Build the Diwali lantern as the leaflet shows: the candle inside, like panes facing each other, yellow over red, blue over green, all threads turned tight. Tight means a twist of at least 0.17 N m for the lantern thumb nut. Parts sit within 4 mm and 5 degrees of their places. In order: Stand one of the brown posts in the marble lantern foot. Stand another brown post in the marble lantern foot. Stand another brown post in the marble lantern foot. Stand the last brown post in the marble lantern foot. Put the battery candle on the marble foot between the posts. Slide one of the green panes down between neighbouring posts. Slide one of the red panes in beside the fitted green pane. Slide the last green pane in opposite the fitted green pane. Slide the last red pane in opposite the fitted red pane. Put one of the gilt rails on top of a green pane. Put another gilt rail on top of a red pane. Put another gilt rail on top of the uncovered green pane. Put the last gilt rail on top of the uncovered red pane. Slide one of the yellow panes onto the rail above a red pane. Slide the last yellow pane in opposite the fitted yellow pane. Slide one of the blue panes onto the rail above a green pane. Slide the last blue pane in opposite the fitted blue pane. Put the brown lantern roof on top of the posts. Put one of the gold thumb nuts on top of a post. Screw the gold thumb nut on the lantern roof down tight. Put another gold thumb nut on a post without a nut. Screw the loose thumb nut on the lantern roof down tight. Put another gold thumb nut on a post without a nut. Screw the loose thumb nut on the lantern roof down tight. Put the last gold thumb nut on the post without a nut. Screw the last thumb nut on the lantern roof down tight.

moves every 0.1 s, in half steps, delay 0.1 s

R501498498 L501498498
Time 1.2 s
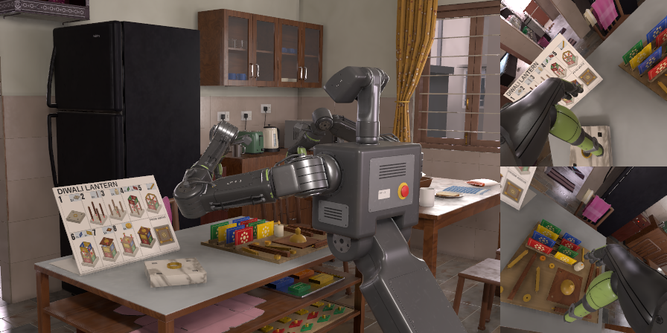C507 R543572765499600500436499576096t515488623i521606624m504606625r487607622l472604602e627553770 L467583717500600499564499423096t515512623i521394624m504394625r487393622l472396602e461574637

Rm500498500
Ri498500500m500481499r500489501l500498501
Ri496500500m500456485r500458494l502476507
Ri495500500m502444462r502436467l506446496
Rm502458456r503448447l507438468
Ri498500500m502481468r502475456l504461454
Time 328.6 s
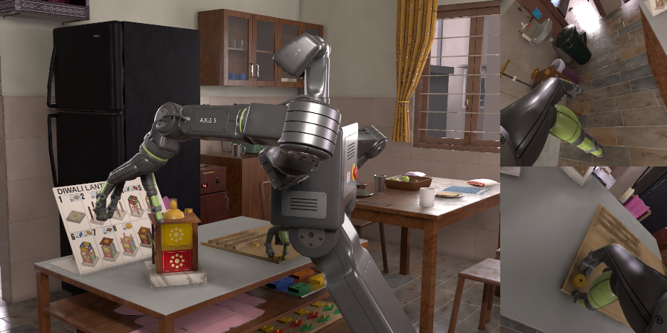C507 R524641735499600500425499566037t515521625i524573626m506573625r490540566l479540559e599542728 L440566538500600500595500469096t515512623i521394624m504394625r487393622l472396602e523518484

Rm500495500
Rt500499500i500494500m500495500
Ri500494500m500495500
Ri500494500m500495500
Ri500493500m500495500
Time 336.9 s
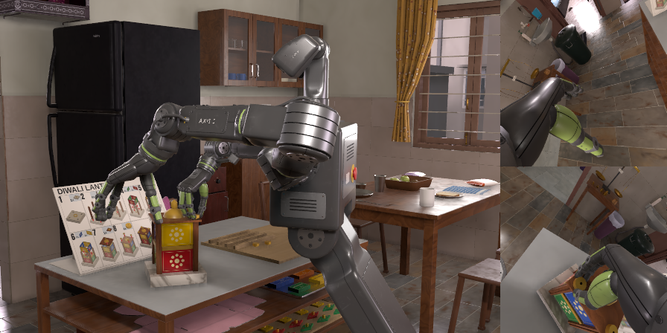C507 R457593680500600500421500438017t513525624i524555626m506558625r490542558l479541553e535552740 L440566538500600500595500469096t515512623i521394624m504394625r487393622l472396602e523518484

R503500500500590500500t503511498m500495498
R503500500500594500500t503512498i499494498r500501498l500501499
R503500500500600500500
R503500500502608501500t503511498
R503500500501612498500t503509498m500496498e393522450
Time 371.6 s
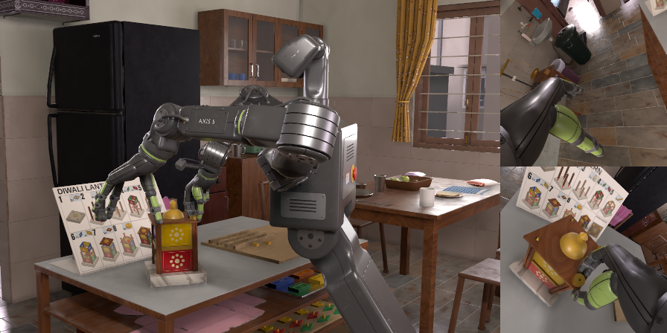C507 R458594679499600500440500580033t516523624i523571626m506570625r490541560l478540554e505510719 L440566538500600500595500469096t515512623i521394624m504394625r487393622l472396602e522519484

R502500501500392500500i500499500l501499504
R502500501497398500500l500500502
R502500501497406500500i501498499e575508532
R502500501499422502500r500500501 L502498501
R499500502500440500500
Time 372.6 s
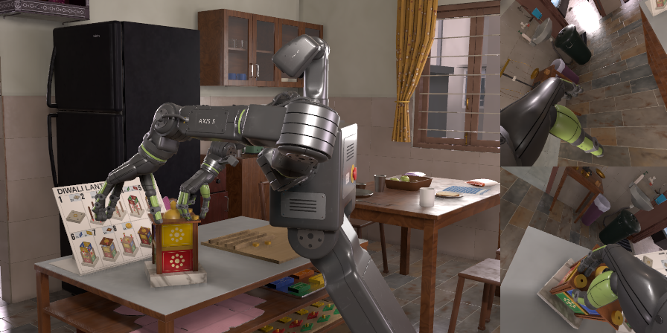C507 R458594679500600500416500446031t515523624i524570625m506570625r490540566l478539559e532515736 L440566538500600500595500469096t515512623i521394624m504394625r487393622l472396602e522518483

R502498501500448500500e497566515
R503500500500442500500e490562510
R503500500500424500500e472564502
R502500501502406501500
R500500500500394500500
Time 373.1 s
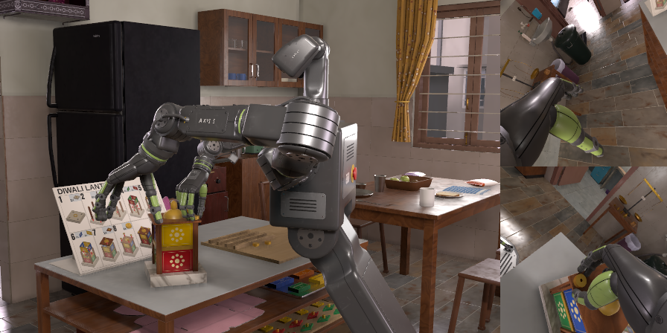C507 R458594680500600500457500410031t515523624i523570626m506570625r490540566l478539559e529532739 L440566538500600500595500469096t515512623i521394624m504394625r487393622l472396602e522518484

R498500499500390500500
R498500499500388500500e412508454
R500500500500386500500 Le500500500
R503500500502386501500
R502500501502392501500e426490442
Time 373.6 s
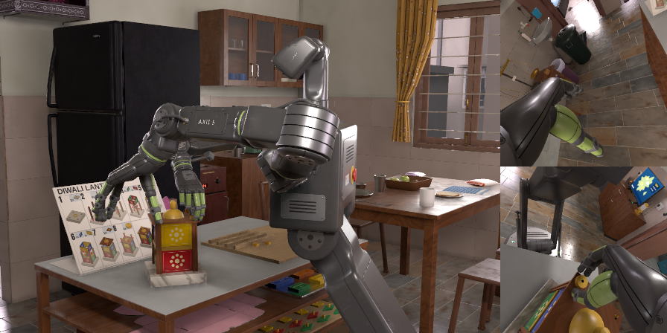C507 R458594679499600499555500416031t516524624i523570626m506570625r490540566l478539559e508537729 L440566538500600500595500469096t515512623i521394624m504394625r487393622l472396602e522519484

R500500503503430500500
R502500501503474500500
hold
hold
hold
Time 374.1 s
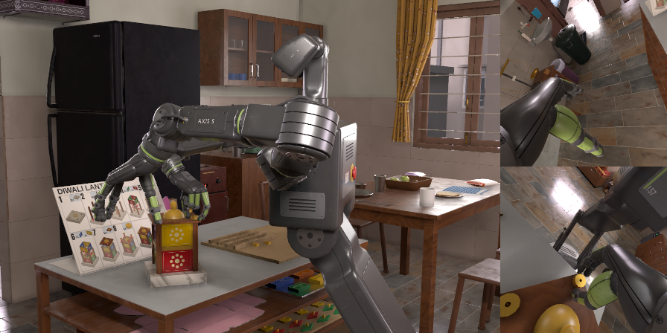C507 R458594679500600499589500455031t515523624i523570626m506570625r490540566l478539559e498536721 L439566538500600500595500469096t515512623i521394624m504394625r487393622l472396602e523518484

R500500503502500501500
R500500503502502501500t500505500i500494500m500495500
R503498502502508501500
R502498504500516500500t500505500i500494500m500495500
R502498504500524500500t500505500i500494500m500495500
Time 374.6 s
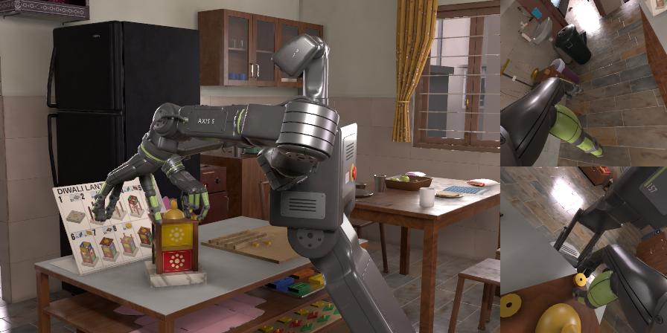C507 R457594679499600500588501453025t515527624i523566626m506566625r490540566l478539559e498536721 L439566538500600500595500469096t515512623i521394624m504394625r487393622l472396602e522518484

R503498502500540500500t500504500m500495500e523496519
R503500502499566502500t500501499i500498499m500499499
R503500502499588502500t502508497i499496498m500498498r500501499l501500499
R503500502499604502500t504514496i499494498m500495498r500500497l501500497e578494552
R502498501499612502500t503516496i499493498m500493498
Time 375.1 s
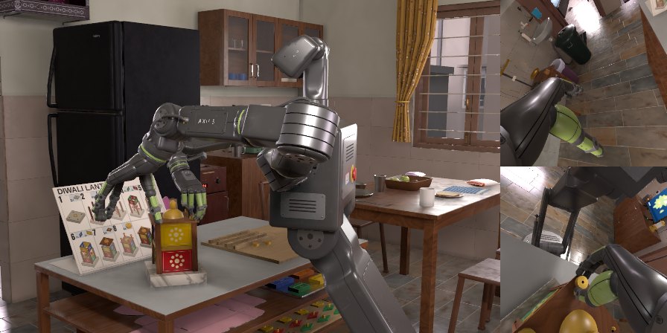C507 R457594679499600501555501416019t514529624i524561625m506564625r490540566l478539559e507536729 L439566538500600500595500469096t515512623i521394624m504394625r487393622l472396602e523519484

R502498501499616502500i499495498m499492497r500500497
R503500502499610502500i499494498m499490496r500500497l501500498e586486535
R503500502499594502500l501501498
R500498503499580502500r500500497l500500498e551466512
R500498503499574502500t501513496r500501497l500500498
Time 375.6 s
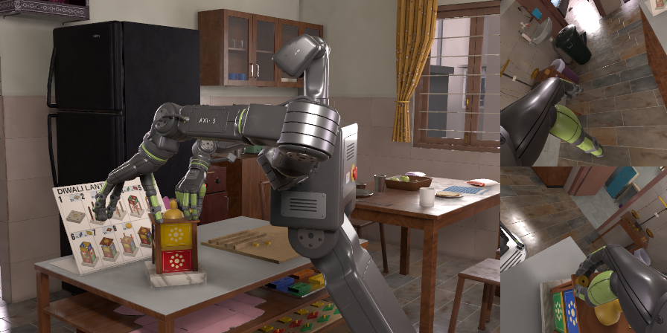C507 R458594680499600500459500409015t515532624i524560625m506564625r490540561l479540555e529532739 L440566538500600500595500469096t515512623i521394624m504394625r487393622l472396602e522518484

R500500503500570500500
R503500502500564500500r500501497l500501498e514486501
R503500502500562500500e509512504
R500500503500566500500e499524504
R499500504500572500500r500501499l500501499
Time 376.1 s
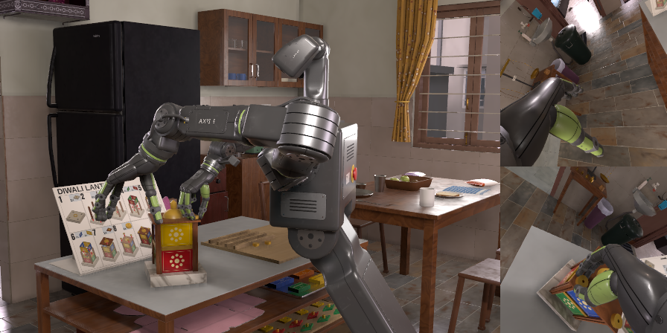C507 R458594679499600500413500451015t515532624i524560625m506564625r490541557l478541552e535528740 L440566538500600500595500469096t515512623i521394624m504394625r487393622l472396602e522518484

R500500503502576501500
R500500503502582501500
R500500503500594500500t500513496r499501499e422494471
R500500503499604502500
R500500503500612500500e391492443
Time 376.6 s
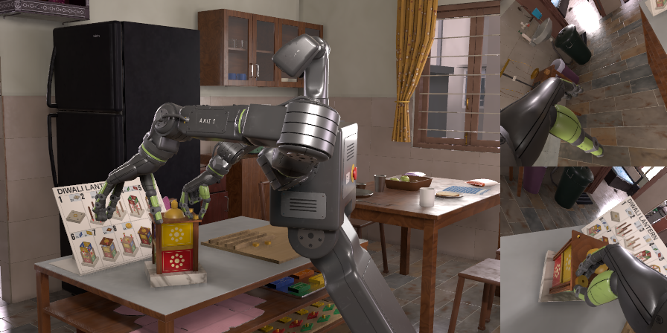C507 R458594679499600500403499523015t515532624i524560625m506564625r490542556l478542551e524529737 L440566538500600500595500469096t515512623i521394624m504394625r487393622l472396602e522518484

R500500503500616500500
R502500501500616500500e402488427
R502500501501616498500e417448417
R503500502501618498500e435428413
R505498504500610500500e456444428
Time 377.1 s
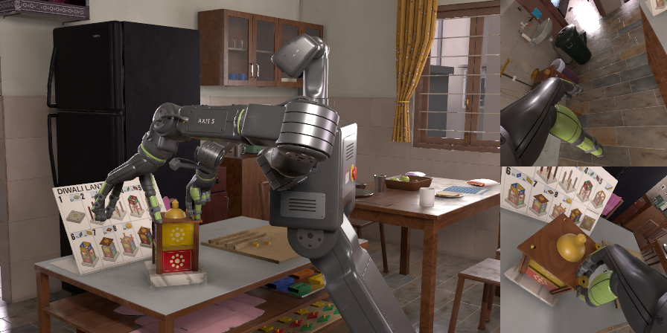C507 R458594679499600499473500596015t513531624i523558624m506564625r489542556l478542551e499524720 L439566538500600500595500469096t515512623i521394624m504394625r487393622l472396602e522518484

R504498501500580500500t504514496i499497499r500501500e474464451
R506498499500554500500t508515496e485474467
R503498502500486500500e503508507
Rt513515496m499488496
hold
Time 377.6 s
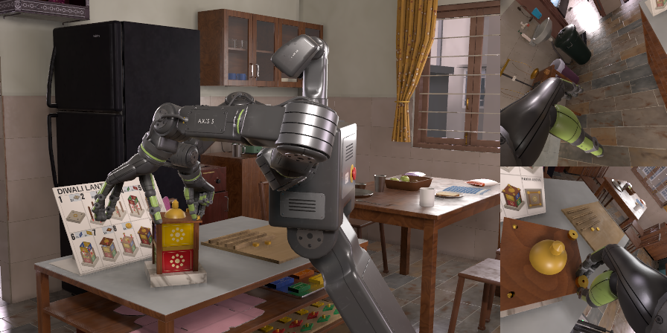C507 R458594679499600500526500596016t509530624i523559625m506565625r490543556l478542551e493516709 L439566538500600500595500469096t515512623i521394624m504394625r487393622l472396602e523518484

hold
hold
R502498501499490502500t506511497i499497499m500494497
R503498500499472502500t501502500i500499500m500498500
R503498500500438500500t499498500i500502500m500502500
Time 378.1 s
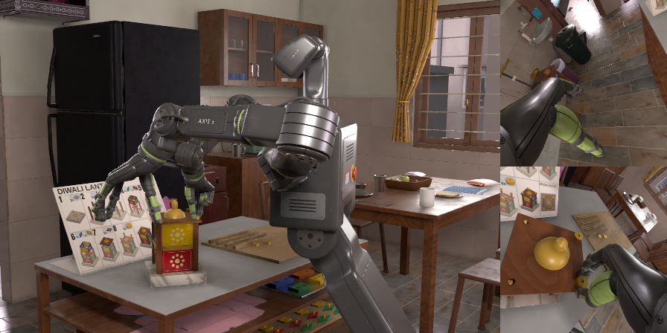C507 R458594679499600500517501599017t512530624i523560625m506564625r490543556l478542551e493517711 L439566538500600500595500469096t515512623i521394624m504394625r487393622l472396602e522518484

R503498500500412500500t498496500i500503500m500504500e533484529
R504498501500436500500t499494500i500507500m500507500r500500501l500500501
Rt501495500i500508500m500506500r500498503
Rt503498500m500502500r500497504l501498505
R500500500499500502500i500503500r500498506l501499503
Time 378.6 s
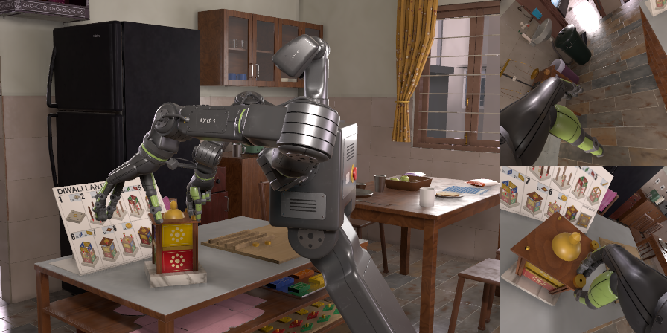C507 R458594679499600499468500595029t512524624i524567625m506570625r490542557l478542552e499514716 L440566538500600500595500469096t515512623i521394624m504394625r487393622l472396602e522518484

Rr500499504
Ri500499500l501498503
Rt501505500i500495500m500494500r500500504l500499504
Rt501506500i500490500m500490500
Rt501503500i500499500m500499500l500500502
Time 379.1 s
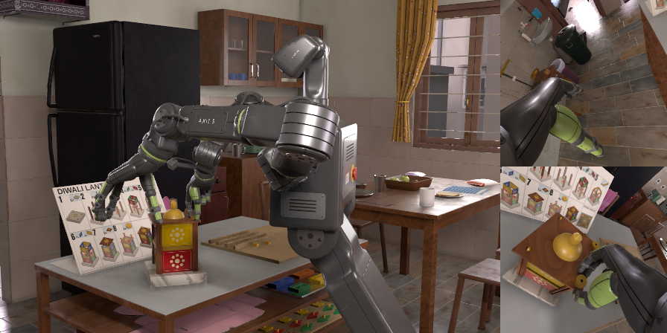C507 R458594679498600499468500595029t514525624i524568625m506569625r490540564l479539557e499514716 L439566538500600500595500469096t515512623i521394624m504394625r487393622l472396602e522518484

Rt501512497i499496499m500496498r500501499l501500499
Rt502522493i498492497m500492496r500500497l501500497
Rt503528490i498487496m500488495
R502498501502504501500t503525490r500500497l501500497
R500498503500522500500t503522492m499490496r500500497
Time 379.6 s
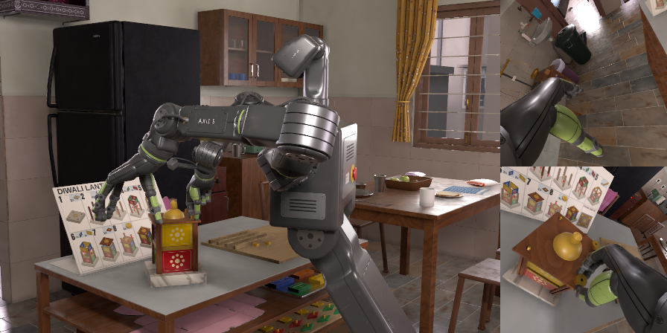C507 R458594679498600499468501595016t515532624i523564625m506563624r490540563l479539557e499515716 L439566538500600500595500469096t515512623i521394624m504394625r487393622l472396602e522518484

R499496502500542500500t503517494i499491497m499492497l501501498
R499498502500548500500r500500497l500500498
R502498501500544500500t505519494m500491497l500500498
R503498502500540500500t506519494r500501497l500500498e486502485
R503498502500538500500t507522492i498490497m500489496l500501498
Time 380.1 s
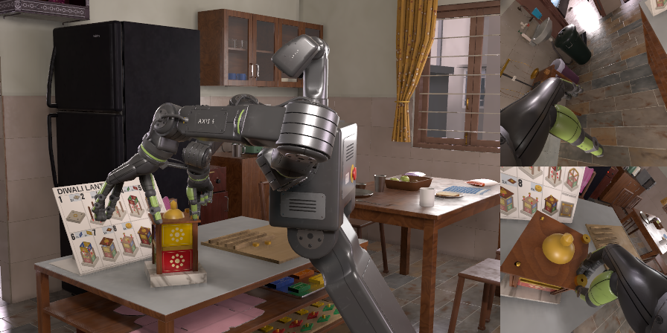C507 R457594679498600500500500600016t512532624i524563625m506563625r490540560l479539554e495517712 L439566538500600500595500469096t515512623i521394624m504394625r487393622l472396602e522518484

R503498502500536500500t508525491i498489497m499488495r500501498
R502498501500534500500t508526490i498489496m499487494r500501498l500501499e491494486
R502498501500532500500t509526490l500501499e491482479
R503498502500530500500r500501499
R504498501498522499500e495478479
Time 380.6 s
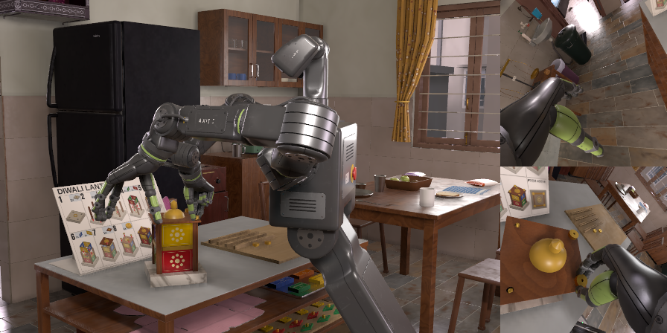C507 R457594679499600500533501594016t511532624i524562624m507564625r490541557l478541551e492515708 L439566538500600500595500469096t515512623i521394624m504394625r487393622l472396602e522518484

R503498500498514499500t507522492i499492498r499502499l500501500e496460468
R503498500500512500500t506523491m499485494e497456463
R504498501500512500500t506524490i498491497m499484493e498466469
R504498501500512500500e499474474
R502498501500510500500e498480479
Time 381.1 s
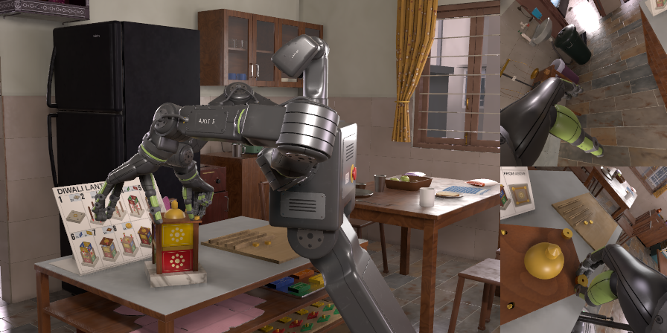C507 R457595679499600500547501588015t515533624i524561625m507565625r490543556l478542551e491507701 L439566538500600500595500469096t515512623i521394624m504394625r487393622l472396602e523518484

R502498501500510500500e498482479
R503498500500512500500e498482479
R504498501499512502500e500484480
R503498500499512502500e500486480
R503496500500512500500e498488482
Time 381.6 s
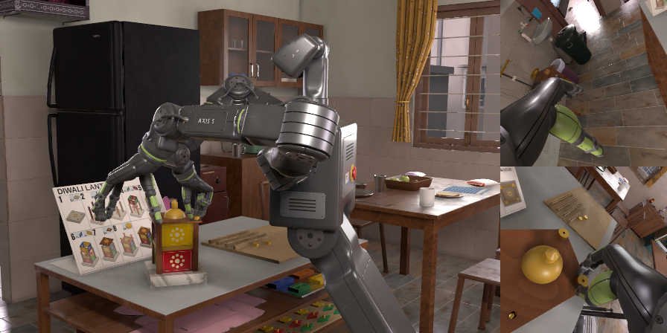C507 R457595679499600500555501584015t515533623i523561624m507565625r489543556l478542551e491502695 L439566538500600500595500469096t515512623i521394624m504394625r487393622l472396602e522518484

R503496500500510500500e497490483
R503498500500506500500e498494489
hold
hold
hold
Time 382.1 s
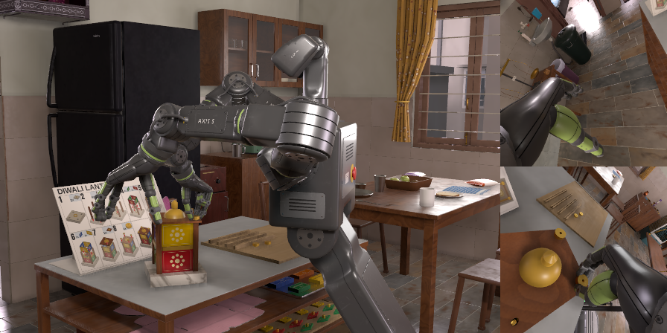C507 R457595679499600500560501580015t515533623i523561624m507565625r489543556l478542551e490500692 L439566538500600500595500469096t515512623i521394624m504394625r487393622l472396602e523518484

R503496502t503512496i499496499m499491497
Rt500501500i500499500m500499500
R503496500t500498500i500502500m500502500
R503496500t500496500i500504500m500504500
Rt501492500i500509500m500507500r500499502l500499501
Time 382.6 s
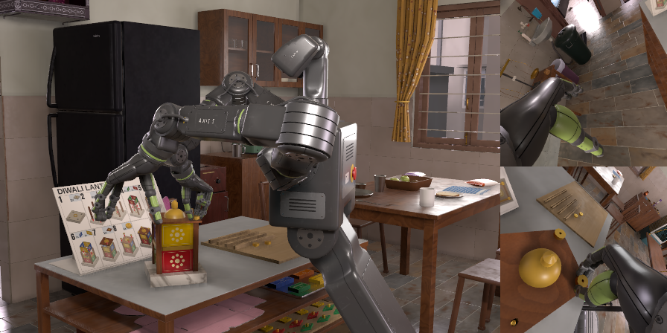C507 R457594679499600500560501580018t515531624i524562625m507566626r489543556l478542551e491500692 L439566538500600500595500469096t515512623i521394624m504394625r487393622l472396602e523518484

Rt500491500i500510500r501496504l501498505
Rt500494501i500506501m499502500r500499505l500499503
Rr500499503l501498505
Rr500501505l500500503
R502496501i500499500
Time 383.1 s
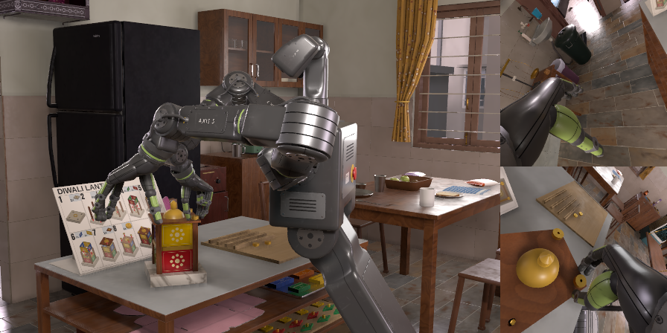C507 R457594679499600500561501580035t515522624i523572626m506572626r490541560l478540555e491500692 L439566538500600500595500469096t515512623i521394624m504394625r487393622l472396602e522518484

Rl500500502
Rr500500502
hold
Rr500499501l501500501
Rr500499501
hold
R503498502l500499501
hold
R503498502
hold
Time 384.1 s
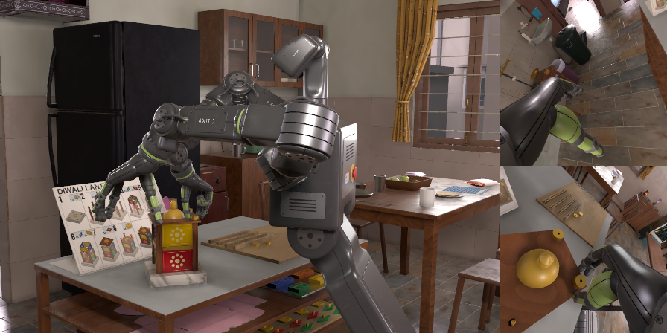C507 R457594679499600500561501580034t515522625i523571626m506571626r490540566l478539560e491500692 L439566538500600500595500469096t515512623i521394624m504394625r487393622l472396602e522518484

hold
R504500501500490500500t500505499i500498499m500498499e501506508
R504502501500474500500t501509498i500496499m500496499r500500498l501501498e502512521
R504502501500450500500t500504500i500498500m500498500r499500500l501500500e507522542
R504500501500426500500t500506499i500497500m500497499r500500499l500500499e514522549
R504500501500416500500t499496501i500501501m500501501r500500501l500500501e520514547
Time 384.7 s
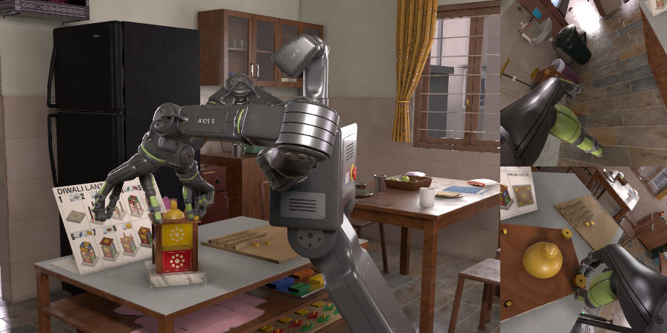C507 R458594679499600500536501593026t515528624i523568625m506569625r490540565l479539559e492502697 L439566538500600500595500469096t515512623i521394624m504394625r487393622l472396602e522518484

R504498501499420502500t499496500i500501500m500501500e524510542
R503498500499450502500t499495500
Rt500498500
hold
hold
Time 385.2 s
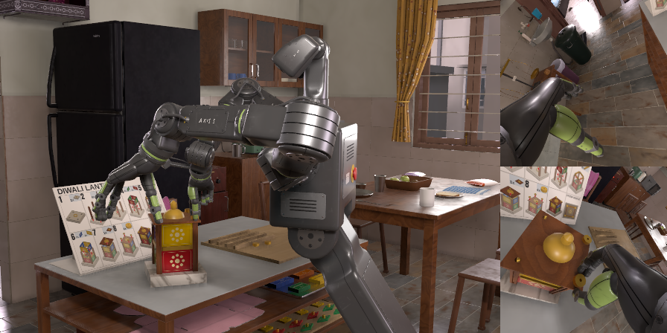C507 R458594679499600499490501600030t515524624i523569625m506569625r490540566l479539560e496504706 L440566538500600500595500469096t515512623i521394624m504394625r487393622l472396602e522518484

Rt500506500i500495500m500495500
R503498502500500500500t500503500i500499500m500499500
Rt501511498i500495499m500495499r500500498l500500498
R503498502t500504500i500496500m500496500r500500501l501500500
Rr500500501
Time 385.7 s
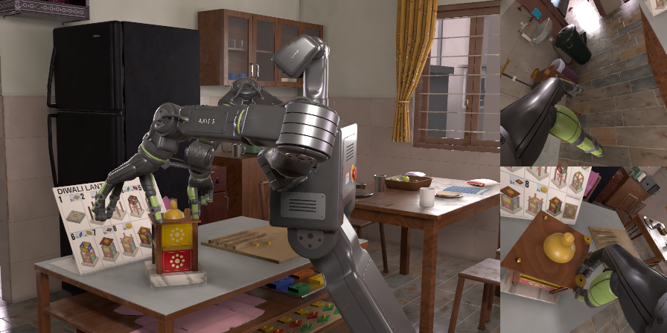C507 R458594679499600499490501600020t515530624i524566625m506566625r490540565l479539559e496504706 L439566538500600500595500469096t515512623i521394624m504394625r487393622l472396602e522518484

Rt500496501i500502501m500496501r500500501l500500501
Rt501507498i499498499m500498499r500500499
Rt502518494i499492497m500494497r500500497l500500498
R502500501500504500500t502520494i499490497m500493496
R502500501500522500500t501514496i499493498m500494497r500500497l501501497
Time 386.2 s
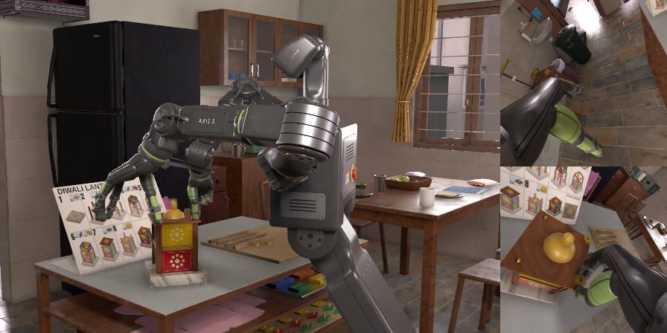C507 R458594679499600499491501600017t515532624i524564625m506563625r490540565l479539558e496504706 L439566538500600500595500469096t515512623i521394624m504394625r487393622l472396602e522518484

R500498503500542500500t501516495i499492498m500493497r500500497
R500498503500546500500r500500497l501501498
R500498503500544500500t504517495i498491498m499491497r500500497l500500498
R503498502500540500500r500500497l500500498
R503498502500538500500t507518495l500500498
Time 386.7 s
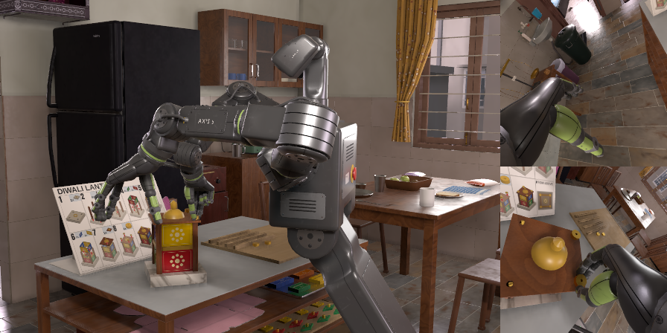C507 R458594679499600499527501596015t511532624i524563625m506562624r490540560l479540555e493507704 L439566538500600500595500469096t515512623i521394624m504394625r487393622l472396602e522518484

R502498501500536500500t509521493i499491497m500491496r500501497l500501498e491502489
R502500501500534500500t510524491i499489496m500490495l500501498e493474465
R502500501500532500500t511526490i498488496m500488495l500501498e494454444
R502498501500530500500r500501499e497456443
R500498503499518502500t512525490m500490496
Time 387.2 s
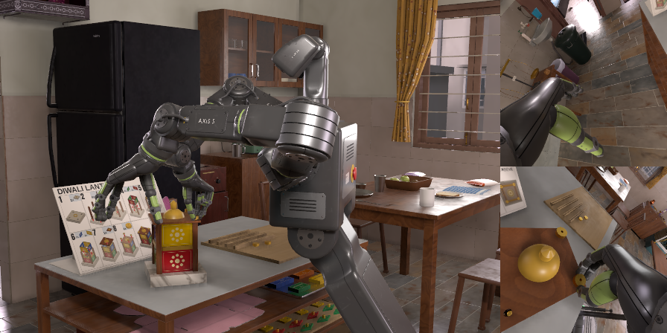C507 R458594678499600500556501583013t510534623i525562625m506560624r490541557l478541552e491503696 L440566538500600500595500469096t515512623i521394624m504394625r487393622l472396602e522518484

R499498504499506502500t513524490i497486495r499501499
R501498506500502500500
hold
Rt514524490r500502499
Rt511518493i497489496m499493497r500501500
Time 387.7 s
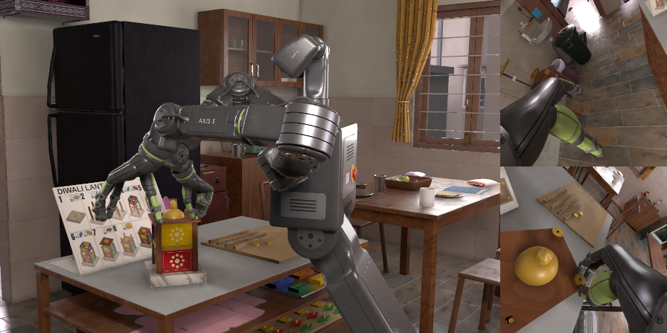C507 R458594678499600500560501580012t510534623i525563625m506560624r490542556l478542551e491500693 L440566538500600500595500469096t515512623i521394624m504394625r487393622l472396602e522518484

Rt504506499i499496499m500498499
Rt500499500i500501500m500501500r500499500
Rt500497500i500503500m501503500r500499500
R500498503t501495500i500505500m500505500
Rt504489501i500509500m500511501r500499504l500499501
Rt506489501i499506500m500511501l501498505
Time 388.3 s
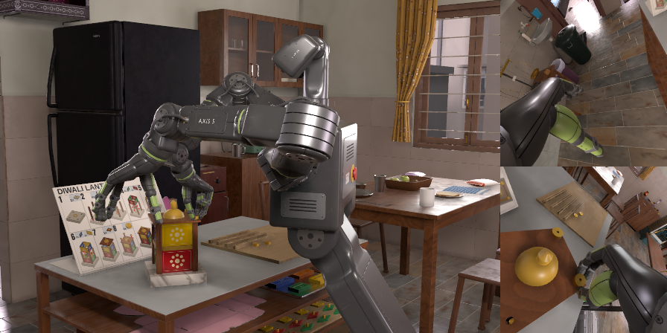C507 R458594678499600500560501580019t509531623i526566625m506563624r490542556l478542551e491501693 L440566538500600500595500469096t515512623i521394624m504394625r487393622l472396602e522518484

R503498502t504493501i498503500m500506501r500499507l500499504
Rt502499500m500501500r500499505l500499503
Rr500500504l500500502
Rm500499500r500500502
R502496501r500500502l501500502
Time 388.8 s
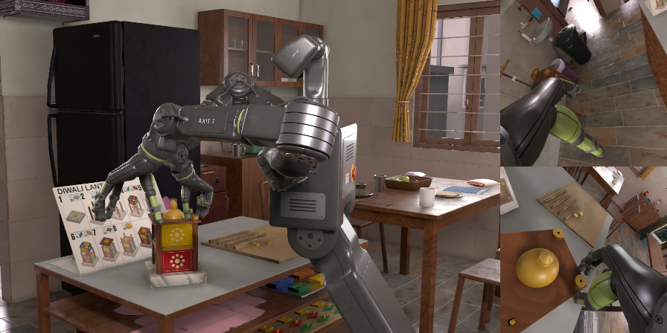C507 R458594679499600500560501580035t515522624i524571625m506572625r490540564l478540556e491500693 L439566538500600500595500469096t515512623i521394624m504394625r487393622l472396602e522518484

hold
Rl500500502
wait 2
R503500502500488500500t501502500i500498500m500498500
R503502502500474500500t501511498i499494499m500494498r500500498l501500499e502510518
R503502502500450500500t501504500i500498500m500498500r500501500l501499500e507526545
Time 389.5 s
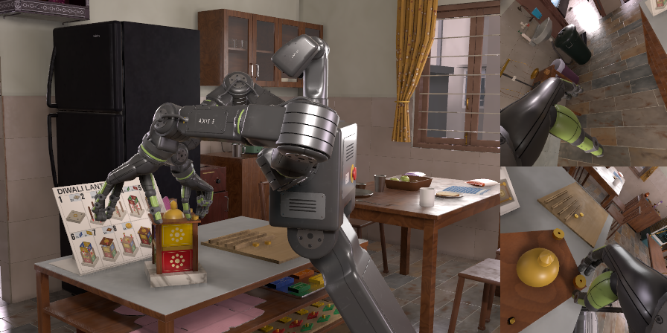C507 R458594679499600500557501582034t515523624i524571625m506571625r490540566l478540559e491500693 L439566538500600500595500469096t515512623i521394624m504394625r487393622l472396602e522518484

R502502501500428500500t501513497i499493498m500494498r500500498l501500499e514524552
R503500502499418502500t499495501i501502500m500502501r500500501l500500501
R504498501499422502500l500500501e523506539
R504496501502452501500t499492502i501504501e514514532
Rt500496501
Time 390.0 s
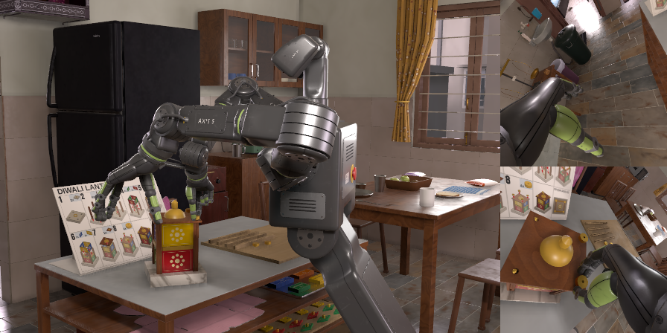C507 R458594679499600499498501600027t515527624i524568625m506568625r490540565l479539559e495504705 L439566538500600500595500469096t515512623i521394624m504394625r487393622l472396602e522518484

R500500500t500499500
R500500500t500501500
hold
Rt500501500
hold
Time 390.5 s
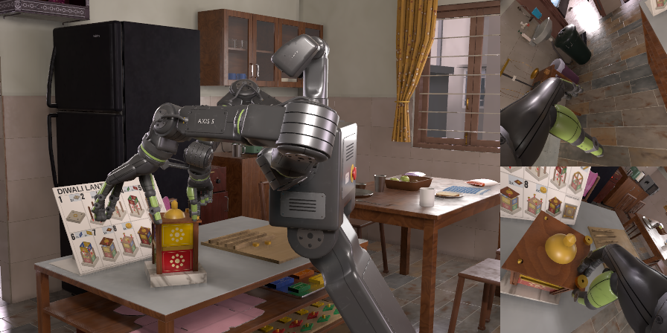C507 R457594679499600500491500600031t515524625i524569625m506569625r490540566l479539559e496505706 L439566538500600500595500469096t515512623i521394624m504394625r487393622l472396602e522518484

hold
R503498502
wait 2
Rt500506500i500495500m500494500
Rt500503499i500498500m500499500
Rt501512497i499495499m500495498r500500499l500500499
